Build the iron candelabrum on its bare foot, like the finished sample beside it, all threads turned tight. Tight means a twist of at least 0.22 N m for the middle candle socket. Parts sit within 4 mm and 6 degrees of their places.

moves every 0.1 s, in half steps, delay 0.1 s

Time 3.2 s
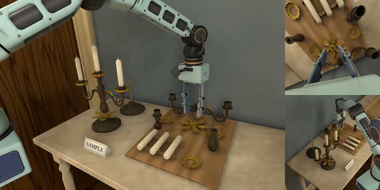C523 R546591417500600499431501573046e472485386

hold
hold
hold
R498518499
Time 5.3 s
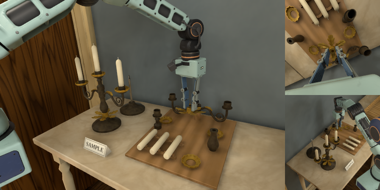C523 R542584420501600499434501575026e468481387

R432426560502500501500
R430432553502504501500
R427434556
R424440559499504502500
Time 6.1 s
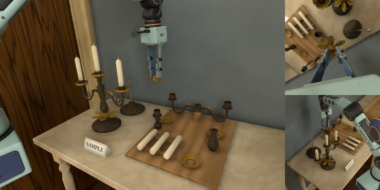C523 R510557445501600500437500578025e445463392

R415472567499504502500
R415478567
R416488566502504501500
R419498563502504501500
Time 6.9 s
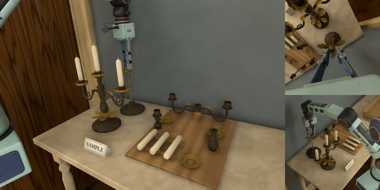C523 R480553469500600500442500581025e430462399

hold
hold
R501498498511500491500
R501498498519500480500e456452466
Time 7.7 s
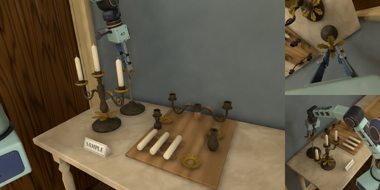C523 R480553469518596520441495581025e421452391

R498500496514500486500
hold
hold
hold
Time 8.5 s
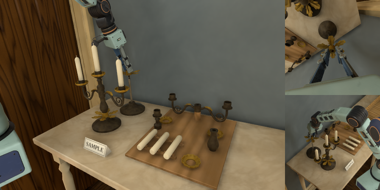C523 R480557469526593528440493580025e417448387

R500540497
R501556498
R500568500
R500572500
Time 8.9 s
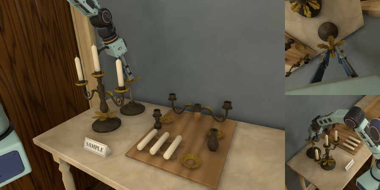C523 R480567469526593528440493580025e418451391

R500572500
R500572497
R501570498
R501564498
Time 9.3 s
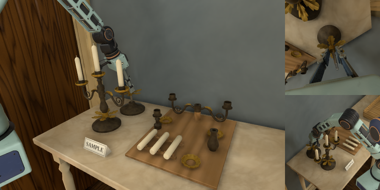C523 R480583469526593528440493580025e422458397

R501552498
R501534498498500499517
R500514500
hold
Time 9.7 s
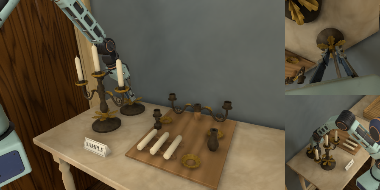C523 R480593468526593527440493580030e425463402

hold
hold
hold
R509476505499500502500
R522454508497502500500
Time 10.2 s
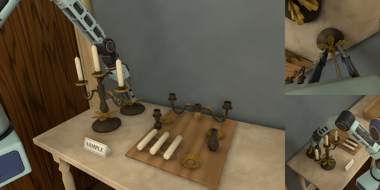C523 R480593469526593527440493580042e424464403

R543436499492506501500
R557432482485510503504
R570438457485512506500
R577454436489512507500
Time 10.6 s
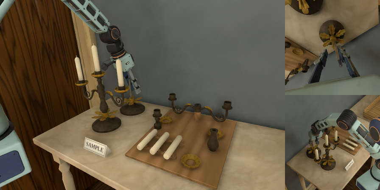C523 R487581468526594520443498582045e424461400

R579470415492512509500
R574484411495510509500
R563496415496508507500
R562500413496508507500
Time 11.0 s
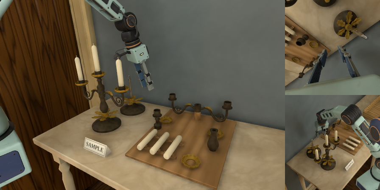C523 R504573452522597512451500587046e433458394

R562502411496508507500e539498475
R563502412495508506500
R563502409494508508500
R563500412495508509500
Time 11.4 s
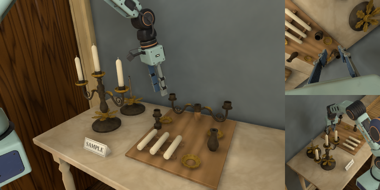C523 R517574433517598508456500590046e442457388

R563502409496508507500
R560502412496508507500
R562502411496508507500
R563502412498508506500
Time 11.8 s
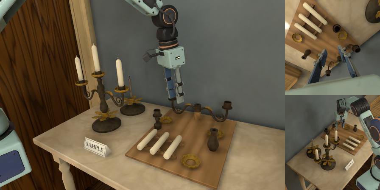C523 R530574413511599505461500592046e452459381

R562504411496508505500
R563506412496506505500
R562512413496506507500
R555514421498508509500
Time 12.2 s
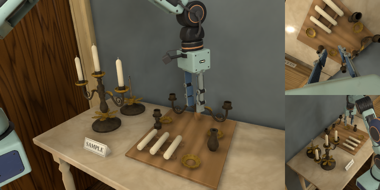C523 R544574394507600502466500594046e463464375

R542520441496508507500
R525522464498508506500
R511516483
hold
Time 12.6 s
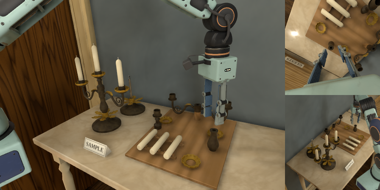C523 R553578381500600500472500596046e473473370

R500500500
hold
R502504501
R500518500
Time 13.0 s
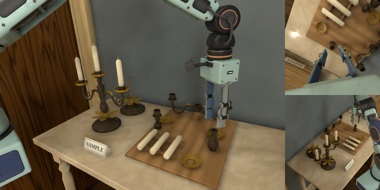C523 R553579380500600500473500596046e474473370

R499536502
R499544502
R500536500500500500460
R498524499500500500460
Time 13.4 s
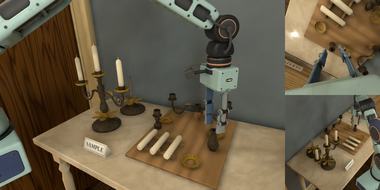C523 R554586380500600500473500596046e475476370

R500510500500500500460
R500502500500500500460
hold
hold
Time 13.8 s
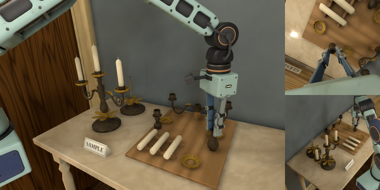C523 R553589380500600500473500596025e476477370

hold
hold
R500476500
R499448502
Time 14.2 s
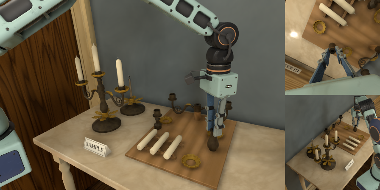C523 R553589380500600500473500596025e476477370

R498420506500494500500e476468501
R490406515500486500500
R472414537500480500500
R453432557500478500500
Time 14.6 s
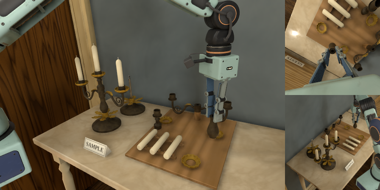C523 R553577381500600500469500595025e472471370

R441446571500480500500
R439454577500482500500
R439464577499486502500
R436468580499486502500
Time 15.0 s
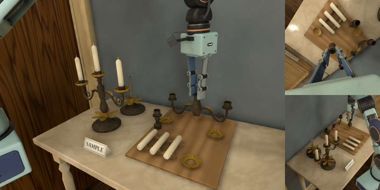C523 R541561395501600500454500589025e461461373

R435470578500484500500
R433470580502484501500
R432470581502482501500
R434472583500482500500
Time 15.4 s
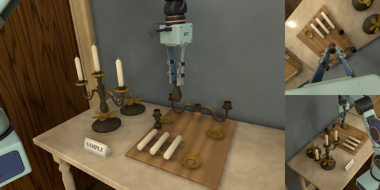C523 R527555412500600500444500583025e451456377

R435472581500482500500
R436470580502482501500
R433472580502482501500
R435472581500482500500
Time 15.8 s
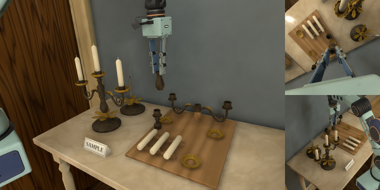C523 R513549430500600500433500575025e444454381

R434470583500484500500
R435472581502486501500
R433474580502486501500
R433476580500486500500
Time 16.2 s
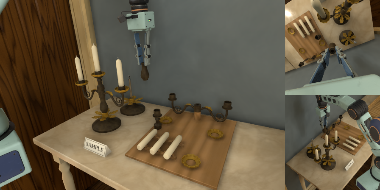C523 R499543448500600500425500566025e439455386

R436480577500484500500
R437486575502482501500e481520536
R453500557502482501500e486518530
R469510537502482501500e493514518
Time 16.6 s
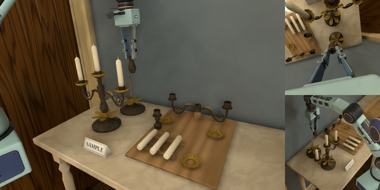C523 R485539465500600499417500556025e434458394

R489508517
hold
R500496500
hold
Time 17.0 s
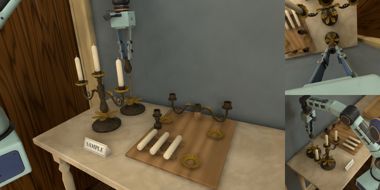C523 R481541470499600500413500550025e434461396

hold
hold
R503510497
R504524495
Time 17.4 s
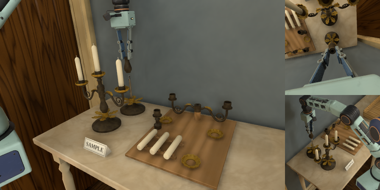C523 R481541470499600500413499550025e434461396

R503530497
R501532498
R500544500
R501560498
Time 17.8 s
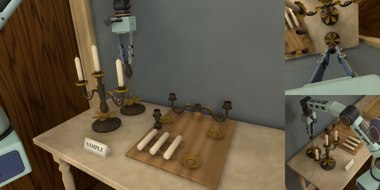C523 R481547469499600500413499550025e434461397

R501570498
R500574497
R500572500
R498568499
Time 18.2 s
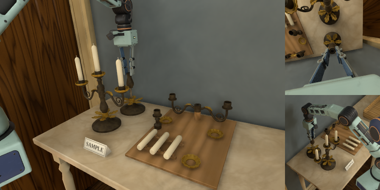C523 R481562469499600500413499550025e435465400

R498550499
R498532499500500500517
R500514500
hold
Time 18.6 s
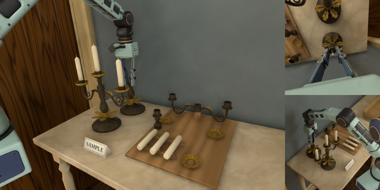C523 R481574469499600500413499550028e437469402

hold
hold
hold
R498476499
R501452496500496500500
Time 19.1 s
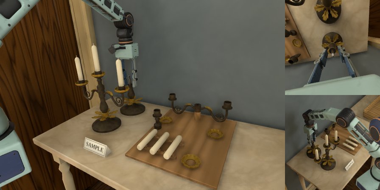C523 R481574469499600500413499550042e437469403

R505438488497482500500
R508438481494470501500
R514448467493464502500
R518462453493464502504
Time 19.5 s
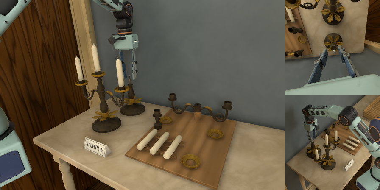C523 R482562467499600498408500539042e436464399

R526476438493464502500
R529486428492464501500
R534500416492466501500
R537512409492466501500
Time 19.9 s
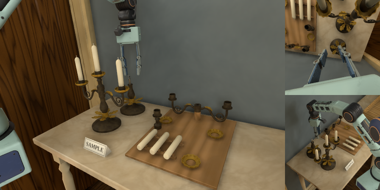C523 R487556454500600493401500513046e438459392

R543518411492464501500
R545520421493464499500
R551522433493466499500
R557522444491464498500
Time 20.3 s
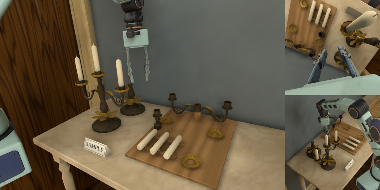C523 R496560436502599488401500486046e442455384

R564522457491464498500e523514501
R570522470493464496500
R578522482494464495500
R584524490494464495500
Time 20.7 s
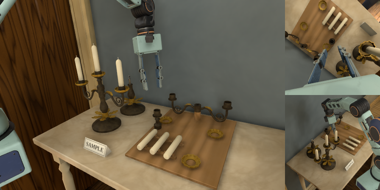C523 R508564426506599484407500463046e447457383

R587522505494466495500
R594522516495468496500
R599524522495472496500
R601528522497472495500
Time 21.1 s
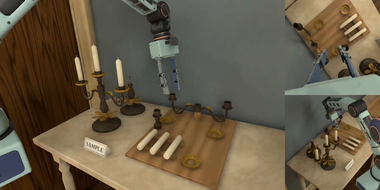C523 R529569426514597482422499438046e457467386

R594532524498468493500
R580532523498466493500
R557530516498470493500
R534528510498476493500
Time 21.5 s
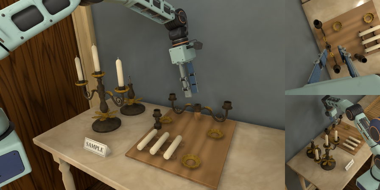C523 R549576430520596483438499421046e469484389

R515516507499486494500
hold
R500500500
R498500499500500500500
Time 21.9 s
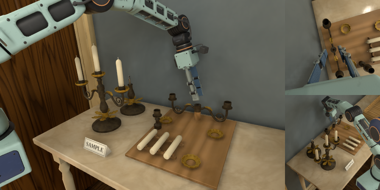C523 R554580432525596485448500415046e470488390

R500502500
R500514500
R498530499
R497538497
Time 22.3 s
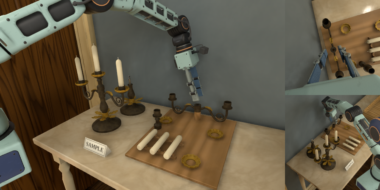C523 R554581431525596485448500415046e470488390

R498538499
R500532500
R500530500500500500460
R500520500500500500460
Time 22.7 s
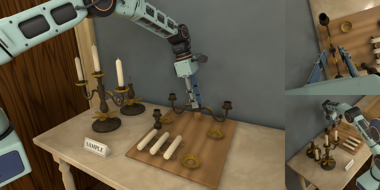C523 R553589431525596485448500415046e471491391

R500508500500500500460
R500500500500500500463
hold
hold
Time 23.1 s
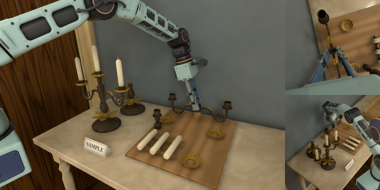C523 R554592431525596484448500415028e472493391

hold
hold
R500474500
R500446500
